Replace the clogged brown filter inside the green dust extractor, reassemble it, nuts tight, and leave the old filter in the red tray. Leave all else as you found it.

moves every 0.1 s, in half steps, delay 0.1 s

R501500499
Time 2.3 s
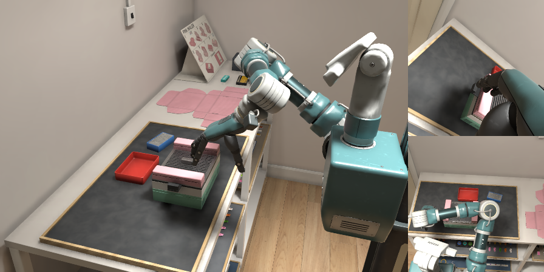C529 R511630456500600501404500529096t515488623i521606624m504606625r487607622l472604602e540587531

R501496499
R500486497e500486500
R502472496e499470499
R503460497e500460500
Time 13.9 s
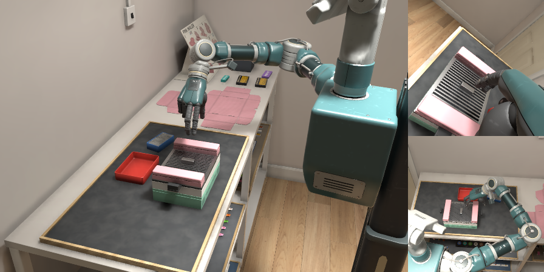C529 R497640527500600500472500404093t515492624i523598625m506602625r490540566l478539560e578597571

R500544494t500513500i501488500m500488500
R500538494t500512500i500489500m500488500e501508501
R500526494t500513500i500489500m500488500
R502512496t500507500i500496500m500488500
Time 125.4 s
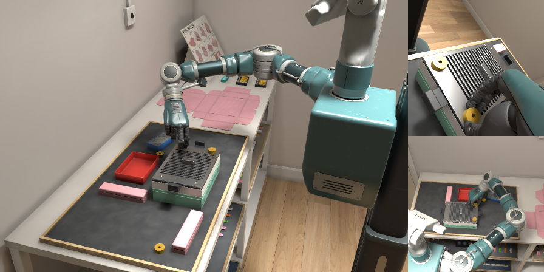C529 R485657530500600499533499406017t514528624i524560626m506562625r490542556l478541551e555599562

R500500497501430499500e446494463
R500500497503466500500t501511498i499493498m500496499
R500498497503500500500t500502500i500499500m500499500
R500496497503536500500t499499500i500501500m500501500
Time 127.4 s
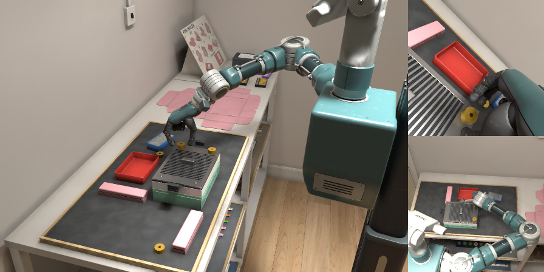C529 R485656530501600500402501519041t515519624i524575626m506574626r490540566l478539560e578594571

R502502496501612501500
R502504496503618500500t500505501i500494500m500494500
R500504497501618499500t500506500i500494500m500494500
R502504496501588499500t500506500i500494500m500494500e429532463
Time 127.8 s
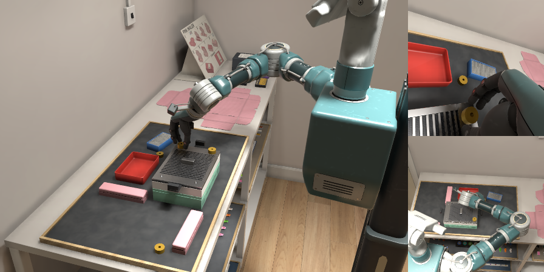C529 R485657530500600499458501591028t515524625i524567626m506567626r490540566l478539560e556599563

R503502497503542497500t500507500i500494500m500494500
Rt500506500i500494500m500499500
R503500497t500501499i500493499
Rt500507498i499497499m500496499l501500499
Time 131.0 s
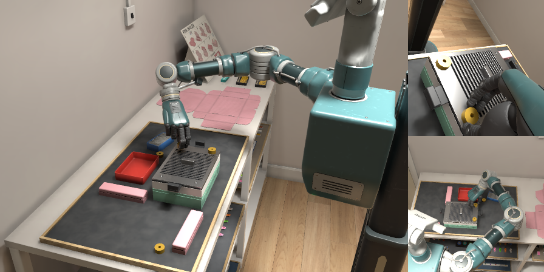C529 R485657530501600501522500402023t515526625i524563625m506564625r490543556l478541551e552599561

R500498497500616500500t500491499i499511500m500510500r500499502l501498503
R499498496501612501500t500493500r500498506l501498505e584476528
R499500496501598501500t499497500r500499504e563464517
R499498499500582503500r500497504
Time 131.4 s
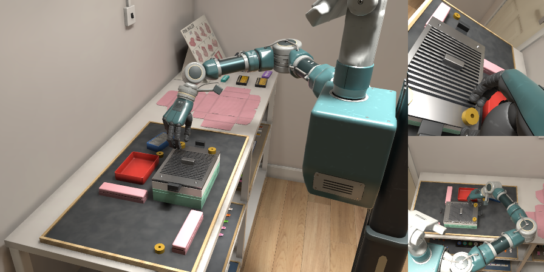C529 R485656529501600501442501419040t515518624i524574625m507574625r490541560l479539554e571596569

R499498499500572503500r500498503l500501503
R500498500501568501500r500499503l500500503
R500498500501568501500r500500502l500500503
R501500499500568500500r500500502e507500502
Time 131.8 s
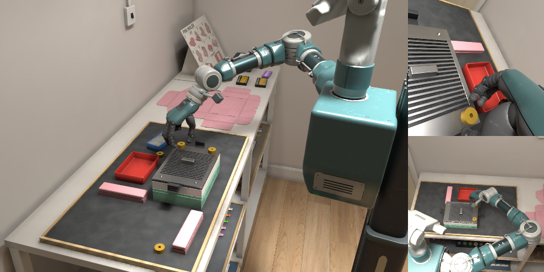C529 R484656530501600500406501466040t515519624i523574625m507574625r490539564l478539558e579588571

R500500497500568500500r500501501e501532504
R500500500500576500500r500501501e487554501
R500498500501588501500r500501501
R503498497501598501500t500504500i500496500m500495500
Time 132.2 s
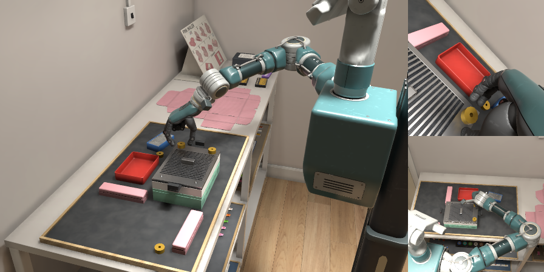C529 R485656530501600499403501523040t515519624i523574625m507574625r490540565l478539559e576595571

R502500496501610501500t500505500i500495500
R502504496503618500500m500495500
R500506497501620499500t500504500i500495500m500495500e401552456
R502504496501600499500t500503500i500495500m500495500e416540458
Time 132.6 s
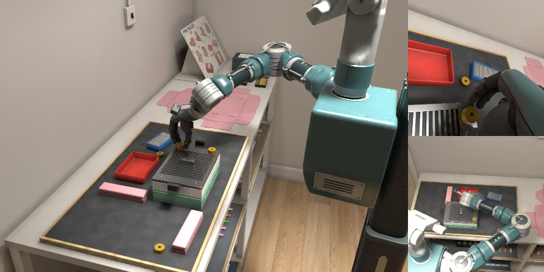C529 R485657530499600499453500588030t515524624i523569625m506568625r490540566l478539559e558601564

R504504496501556499500t500503500i500495500m500495500
Rt500504500i500495500m500495500
Rt500504500i500495500m500499500
Rt500504500i500495500
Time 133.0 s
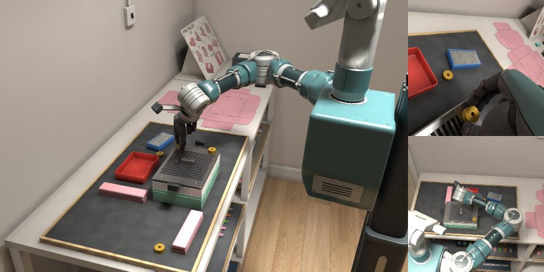C529 R485657530500600500476500597021t515528624i524564626m507564626r490540566l478539559e552603561

Rt500502499i500498499m500497499
Rt500508498i499495498m500494498r500500498l500500499
R500502497t501515496i499492497m499491497r500500497l501500497
Rt501516495
Rt501512497i499493498m500494498r500500497
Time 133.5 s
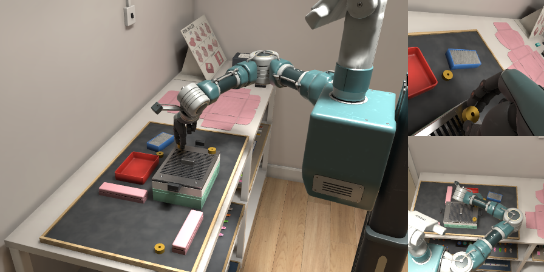C529 R485658530500600500476500597018t515529624i524562625m506562625r490540563l479539557e552603561

Rt501511497i499494498r500500497l501500498
Rm500494498l500500498
R502500496500496500500t501513496i498493498m499493497r500500497l500500498
R500500497500460500500t502516496i498492498m499492497l500500498
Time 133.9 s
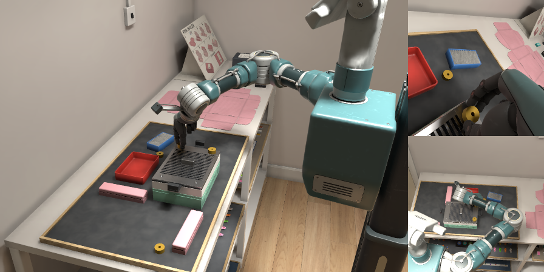C529 R485658530500600500475500597018t515529624i524562625m506562625r490540560l479539555e552603561

R500500497499412499500i498491498r500501497l500501498
R501498499499388499500t502516495l500501498e598486545
R500498497500382500500i499491497
R497498497500388500500t500516495r499501499l500501499e590488531
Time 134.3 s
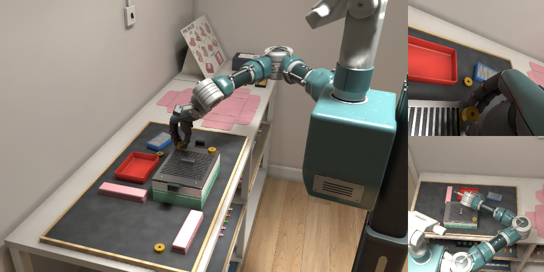C529 R485657530501600500422501563018t516529624i523563626m506562625r491541558l479540552e564601567

R497498497499398501500
R497498497499406501500
R499498496499418501500r500501499l500501499
R500498494499426501500
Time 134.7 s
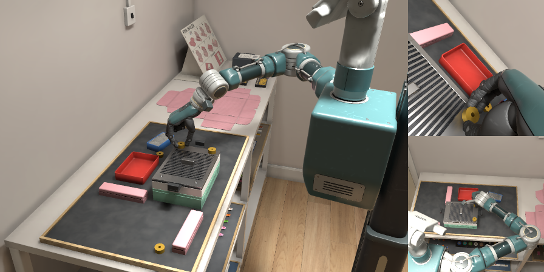C529 R484657530501600500401501486018t515528624i524561625m506561625r490542557l478541551e580599572

R500498494499430501500
R500498494500428500500
R503498494500426500500
R503498494500426500500
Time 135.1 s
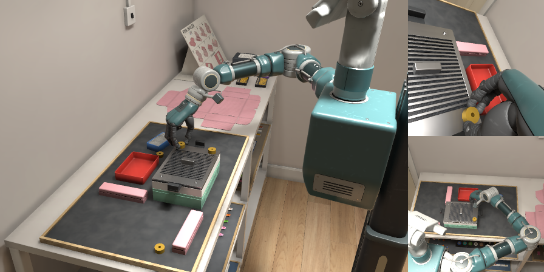C529 R484657530501600500422501438018t515528624i524561625m506561625r490542556l478542551e578601571

R503500494500418500500
R504500496499404499500e431478482
R504500496499392499500e413470472
R503500497500384500500
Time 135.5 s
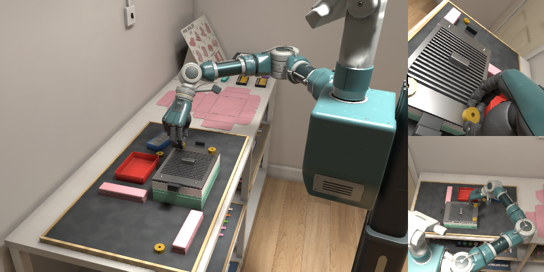C529 R485657530501600501480501402018t515528624i524561625m506561625r490542556l478542551e565600567

R503500497499380499500t500515496i499494498m501495498r500501499e401510450
R503502497499380499500t500517495i499493498m501494498
R501502499501396499500e417498447
R501500499501432499500
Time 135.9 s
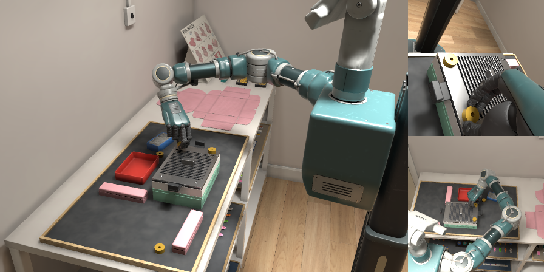C529 R485657530500600499553499415018t515529624i524562625m507561625r490543556l478542551e549601559

R503500497501470499500t500509498i499495499m500496499
R503500497501502499500t500501500i500499500m500499500
R503498497503540500500t500499500i500501500m500501500
R503496497503582500500t500498500i500502500e557502540
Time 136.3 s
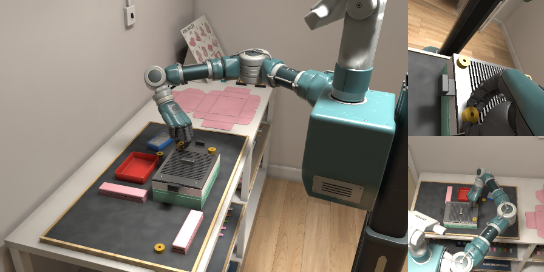C529 R485657529500600500560500420020t515527625i524563626m507562626r490543555l478542551e545601556

R503496497503608500500i500502499m500502499
R503496497501618501500t501498500i500503500m500503500
R503498497501618501500t501493500i500508500m500510500r500499502l500499501e599490547
R500496497501614501500t501490500i500509501m499510500r500498506l501498505
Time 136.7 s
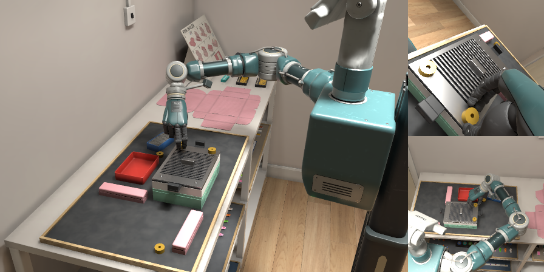C529 R485657529501600501491501400026t515525624i524565625m507565625r490543555l478542551e559601565

R499496496500606503500t500494500r500499504l500498504e577468523
R499498496500592503500t500499500i500504500r500499507l501498504
R499498499501580501500m500501500l500499504
R499498499501572501500r500499505l501499504e524466502
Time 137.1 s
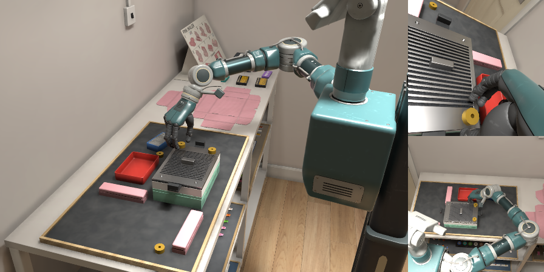C529 R484656529501600501421501438041t516518624i524574626m506574625r490541563l478539556e577593571

R499498499499570501500l500500503
R500498500500570500500e508486500
R501500499500568500500e503520503
R501500499501574501500e494540503
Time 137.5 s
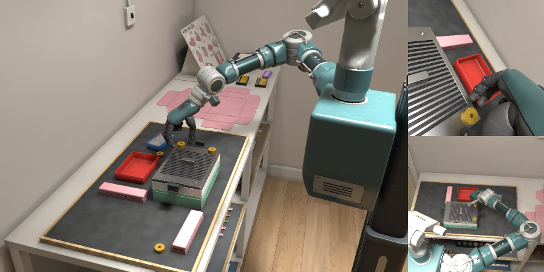C529 R484656529501600500401501485041t516519625i524574626m506574625r490540566l478539559e579591571

R500500500501586501500e477560499
R501498499501594501500t499503500i499497500m500498500
R503500497501606501500t499505500i499494500m500495500
R502502496503614500500t500505500m500495500
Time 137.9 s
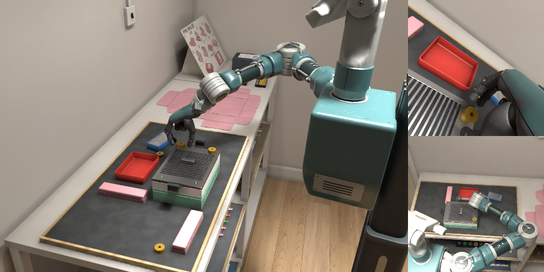C529 R485657530500600499409501542038t515520625i524573626m506573625r490540566l478539559e575599570

R499504496501618499500t500505500i500495500m500495500
R500506497501614499500t500505500i500495500m500495500
R503502497501576499500t500505500i500495500m500495500
Rt500505500i500494500m500495500e474484484
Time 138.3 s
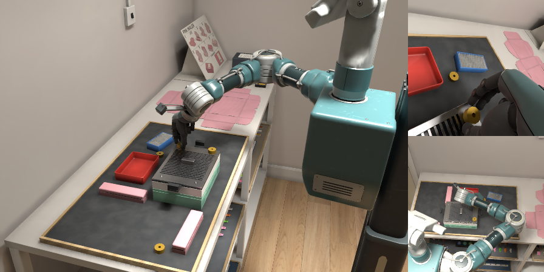C529 R484658530500600500473500596023t515527625i523565626m506566626r490540566l478539559e552603561

R504498499501506499500t500505500i500494500m500495500
Rt500501500i500499500m500499500
R502500496t500508498i500497499m500497499r500500499l501500499
R502500496501494499500t501514495i499494497m500495497r500500497l501500497
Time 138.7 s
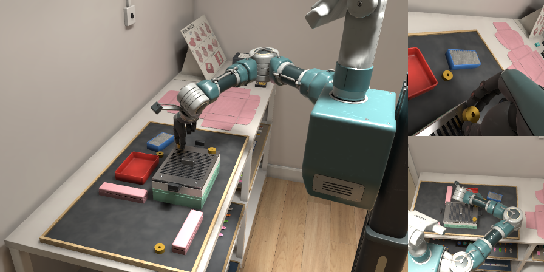C529 R485657530500600500476500597021t515528625i524563626m506564626r490540566l478539559e551601560

R500500497499454499500t501518494i499491497m500492496
R501498499499408499500r500500497l501500497
R501496499499386501500t501517495i498491497m500491497r500500497l501501498
R500496500500382500500l501501498
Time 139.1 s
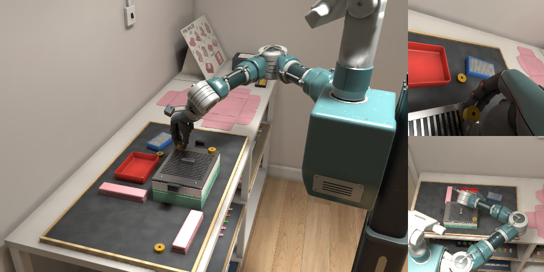C529 R485658530501600500436501577018t516530624i524562625m506563625r490540562l479539556e559600565

R499496499500392500500m499492497r500500497l500500498
R497496497499404501500
R497496497499412501500r500500497l500500498
R499496499499418501500
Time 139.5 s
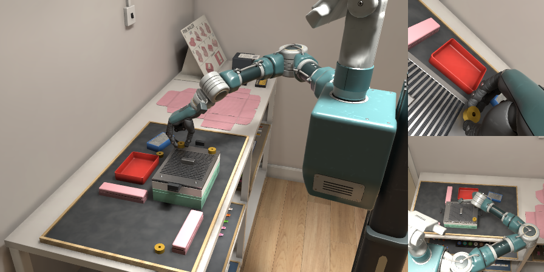C529 R485657530501600501400501501018t516530624i523562625m506563625r491540559l479539553e579600571

R499496496499424501500
R499498496497426500500r499501499l500501499
R499498496497424500500e486494500
R500498494497422500500e476508495
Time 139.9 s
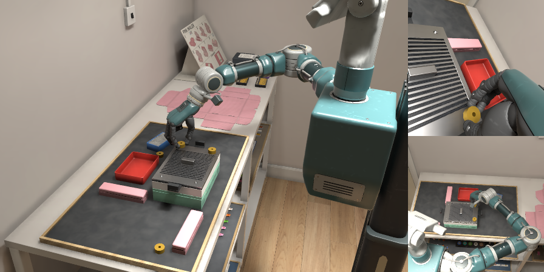C529 R485657530501600500412501453018t515529624i523562625m506562625r490540558l479540552e580600572

R502496496499422501500i499492498r500501499l500501499
R502500496499412499500
R502500496499398499500
R502500496499388499500r500502499
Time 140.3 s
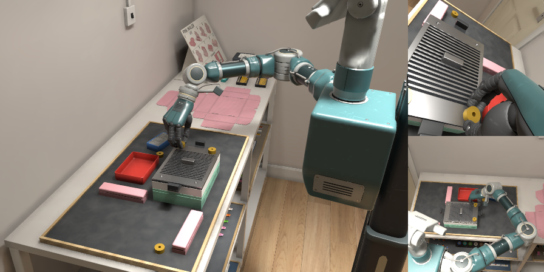C529 R485657530501600501466501406018t515529624i524562625m506562625r490541557l478541551e568605568

R503500497499384499500e402508458
R503500497499406499500
R502498496499442499500
R502494496500472500500
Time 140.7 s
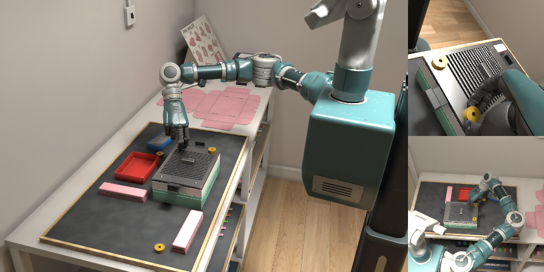C529 R485657530500600499531499405018t516529624i524562625m506562625r490543556l478542551e553606561

R502490496
R502490496
hold
hold
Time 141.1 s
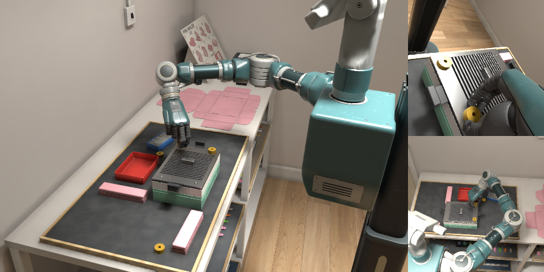C529 R485656530500600500535500406018t515530624i524562625m506562625r490543556l478542551e552605561

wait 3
R501498499
hold
R503498497
R503498497
hold
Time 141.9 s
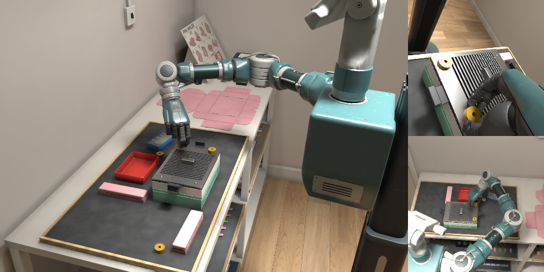C529 R485656530500600500535500406018t515530624i524562625m506562625r490543556l478542551e552605561

R500494500
R497480500500506500500t500518495i499491497m501493498
R490470501500514500500
R479476509501530499500e500488500
